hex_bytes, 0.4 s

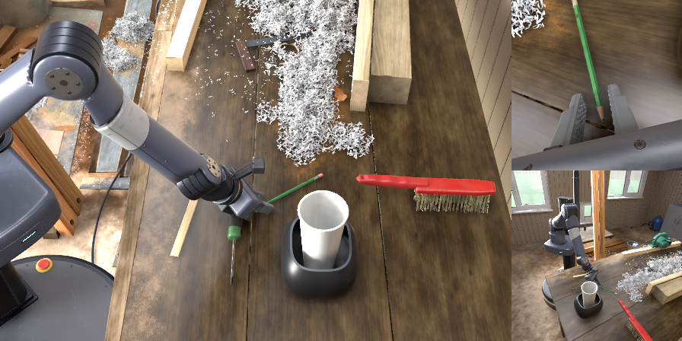R -16 1149 874, 52 79 33, 53 0 -84, 28. Camera 1165, -2 77 64, 100 3 0

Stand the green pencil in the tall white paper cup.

8037F8802809809808FFC
